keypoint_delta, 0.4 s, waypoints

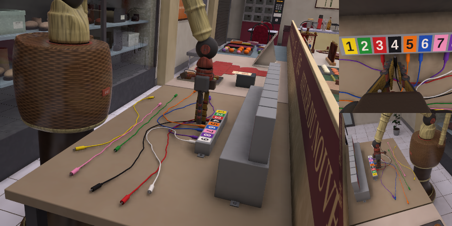R 150 444 1200, 0 100 0, -32 0 -95, 10. Base. Camera 486, 2 34 94, 100 -7 0

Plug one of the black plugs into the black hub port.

R513500496496499489502499509 B500500500
